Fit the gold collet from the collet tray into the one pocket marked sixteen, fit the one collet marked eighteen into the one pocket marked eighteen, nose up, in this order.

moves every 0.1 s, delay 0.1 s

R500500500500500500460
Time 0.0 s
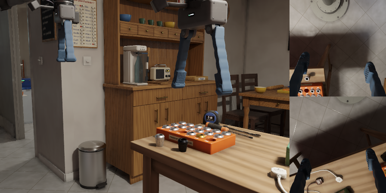C508 R528518377500600500452500588124e504440298 L435503456500600500451500587124e362442496

R501500504503496499460
R503500510508489497460
R505500520515479495460
R508501528522471492478
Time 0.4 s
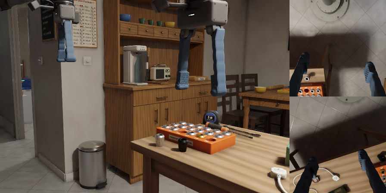C508 R529518379502600508443495582077e504445295 L435503456500600500451500587124e362442496

R510501535524465487500
R511502539522462482500
R511502541516461477500
R512503541511462473500
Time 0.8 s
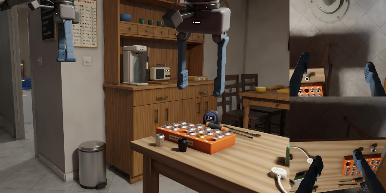C508 R532519392510593535413491548070e506470289 L435503456500600500451500587124e362442496

R513504540505463470500
R514505540501463468500
R514506541497464466500
R513507541494464465500
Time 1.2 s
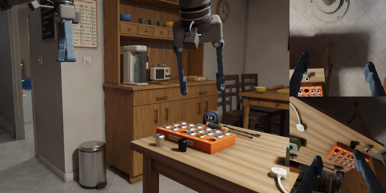C508 R537520405524586545403523508070e507458293 L435503456500600500451500587124e362442496

R512509541490466465500
R511510541487467465500e512465549
R511511542484468466500
R511513541482469466500
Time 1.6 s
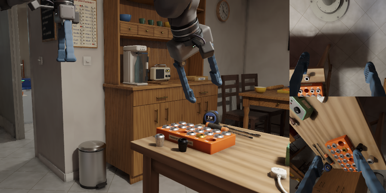C508 R541523418540579546425557468070e511445309 L435503456500600500451500587124e362442496

R512514541479471466500
R511515540476473467500
R512517539473475468500e500481583
R511518538471476469500e499493582
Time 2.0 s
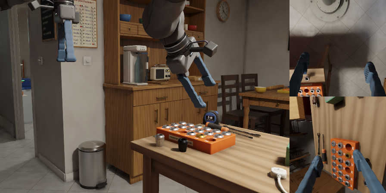C508 R546528431555572541465565432070e513436334 L435503456500600500451500587124e362442496

R511520536469478469500e502510575
R510521534467479470500e502522570
R509523531464482472500e503534565
R509524527462484474500e500539561
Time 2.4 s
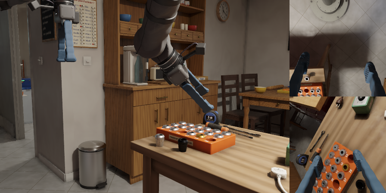C508 R550535443570564530505539408070e513441358 L435503456500600500451500587124e362442496

R506520520469488480500e500536545
R503512511481492488500
hold
R500501500499499498500
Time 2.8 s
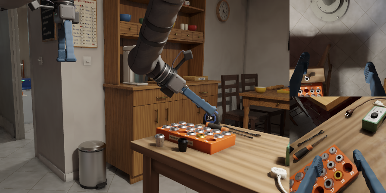C508 R551540447579558521520510402070e513449370 L435503456500600500451500587124e362442496

hold
hold
R500500500
hold
hold
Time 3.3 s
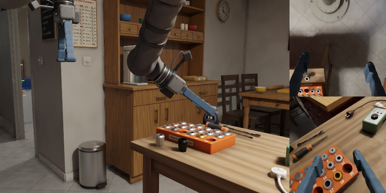C508 R551540447579557522520510402070e513450370 L435503456500600500451500587124e362442496

R502498498
R507493494500501499500
R514486488500501498500
R522477480501502496500
R529470472501502495500
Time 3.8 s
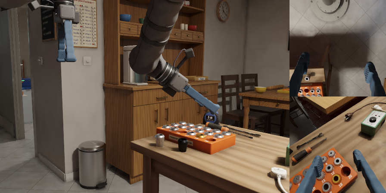C508 R555536444580556521519510402070e514448366 L435503456500600500451500587124e362442496

R534464464502503494500
R537459457502504494500
R537457449503505494500e501481445
R536456443503505494500e498483439
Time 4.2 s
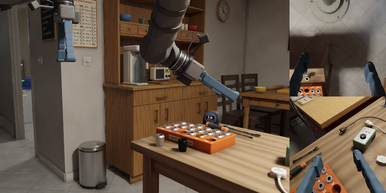C508 R567523431585550519516511402070e515442350 L435503456500600500451500587124e362442496

R532458439504505494500e496488434
R527462437504505495500e495495429
R520468437505505496500e493504427
R514474439506504497500e491513426
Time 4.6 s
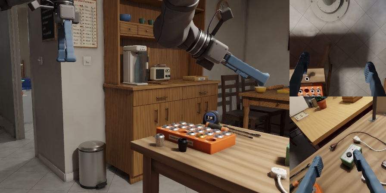C508 R576510410588544517512515402070e514440326 L435503456500600500451500587124e362442496

R508481443505502497500
R504488448502500496500
R499494456498498495500
R494499466496496494500e490553447
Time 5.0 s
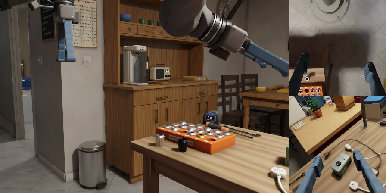C508 R578504392590540518512518402070e510450302 L435503456500600500451500587124e362442496

R488503479495494494500e491561457
R483505492495493494500e493567468
R479504505496491494500e494567480
R476502516497490493500e496566490
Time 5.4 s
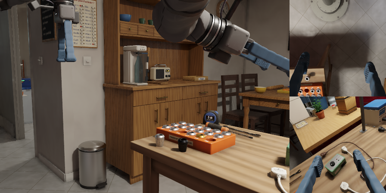C508 R573505387590536524521512403070e507471290 L435503456500600500451500587124e362442496

R474499524498489493500e497563499
R472495530499489493500e499559507
R472492533500490493500e501553514
R473490533500490493500e501546517
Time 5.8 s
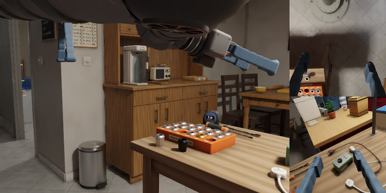C508 R564504396589529534533508406070e507491291 L435503456500600500451500587124e362442496

R475489531500491493500e502537518
R478488527501492494500
R482489522501494495500
R488492515501496496500
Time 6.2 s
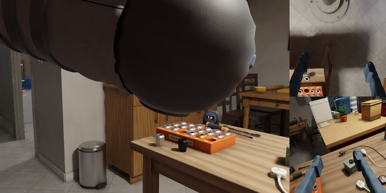C508 R557501405588523542542506409070e507502296 L435503456500600500451500587124e362442496

R493496509
hold
hold
hold
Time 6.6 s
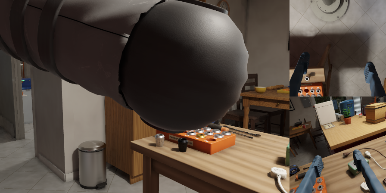C508 R555500408587521544544505410070e507504298 L435503456500600500451500587124e362442496

hold
R502503500500500501500
R507510500499502502500
R514523502498505505500
R520538505497508507500e500528524
R523553511496511510500e500536535
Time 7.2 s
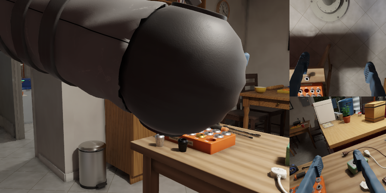C508 R558504408588524541541505409070e507509302 L435503456500600500451500587124e362442496

R520565519493511511500e500540547
R514572531490510512500e499542559
R504573543487508511500e498539569
R493569553485506509500e497534577
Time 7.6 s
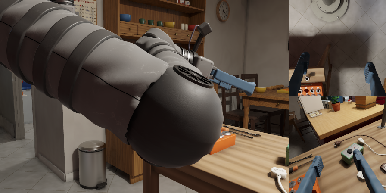C508 R564525415588538527529502404070e507522319 L435503456500600500451500587124e362442496

R483559561484504506500e495526581
R476547564483501503500e493517581
R473533562484499501500e491509576
R473521556485498499500e491503566
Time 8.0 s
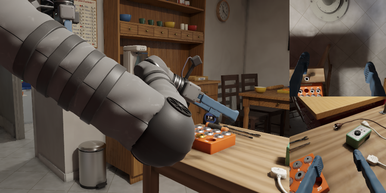C508 R559545435586548515525485404070e505529346 L435503456500600500451500587124e362442496

R477511546488498498500e491499554
R482504534491498497500e493497539
R489501520
hold
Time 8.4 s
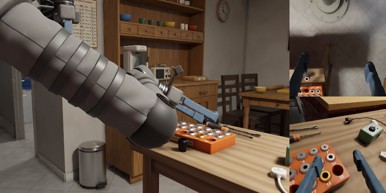C508 R552549450587548510526472408070e502529361 L435503456500600500451500587124e362442496

R498500503
hold
hold
hold
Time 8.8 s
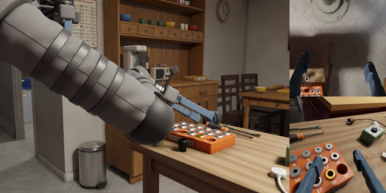C508 R551549451587547510526471408070e502529362 L435503456500600500451500587124e362442496

R502501493
R504503487
R506510481
R505517481
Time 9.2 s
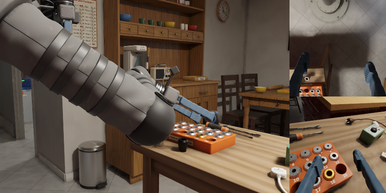C508 R551549448587547510526471408070e503529359 L435503456500600500451500587124e362442496

R504521486
R502520492
R501516497
R500513498
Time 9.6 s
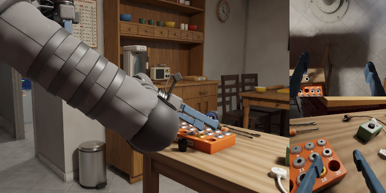C508 R553556444587547510527471408070e503530354 L435503456500600500451500587124e362442496

R500510499
R500509499
R501509499
R501509499
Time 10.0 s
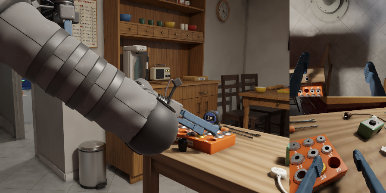C508 R552558444588547511526472408071e503531354 L435503456500600500451500587124e362442496

hold
hold
R500511498501500502500
R499515498504500504500
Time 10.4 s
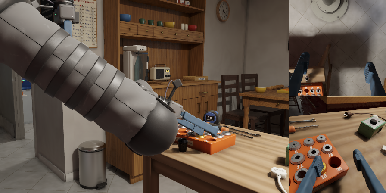C508 R553559444588547511527473408070e503531353 L435503456500600500451500587124e362442496

R499521498507500505500
R498525497508500506500
R498525497506500505500
R498524497503499505500
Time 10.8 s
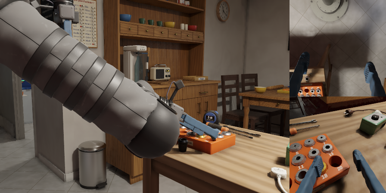C508 R553561444586549517527485405069e503531349 L435503455500600500451500587124e362442496

R498522498499499504500
R498520498
R499515499
R499509499
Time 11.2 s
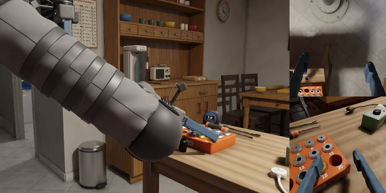C508 R553561444585549520528492404070e504531347 L435503455500600500451500587124e362442496

R500504500
R500500501
R500495501
R499490500
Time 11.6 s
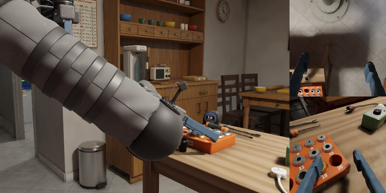C508 R553561444584551519528489405070e504530348 L435503456500600500451500587124e362442496

R500482500498500500500
R500476500
R501474500
R500475500
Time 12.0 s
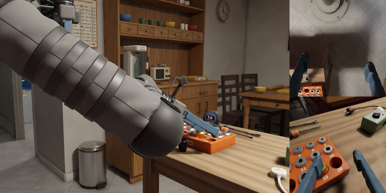C508 R553556444584552518528487405070e505529349 L435503456500600500451500587124e362442496

R500480500
R500484500
hold
hold
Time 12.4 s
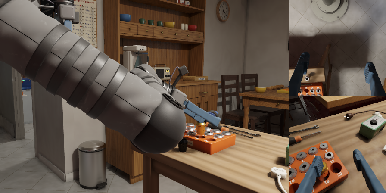C508 R553549444584552518528487405070e505528350 L435503456500600500451500587124e362442496

hold
hold
R495499506
R489499512
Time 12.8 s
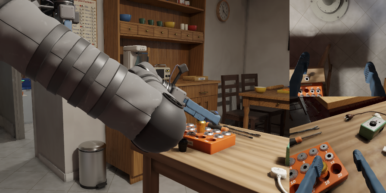C508 R553548444584552518528487405070e505528350 L435503456500600500451500587124e362442496

R481499522e493504523
R475499528
R472502532
R472505532
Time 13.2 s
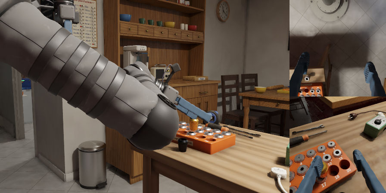C508 R545548452584552518528487405070e502530359 L435503456500600500451500587124e362442496

R479509524
R487512515
R494515506
R498516502
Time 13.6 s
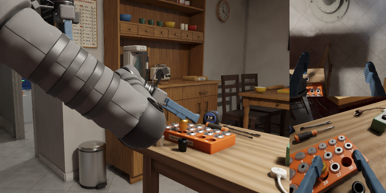C508 R540552459584552518528487405070e498532366 L435503456500600500451500587124e362442496

R499518501
R500519500
R500517500
R500514500
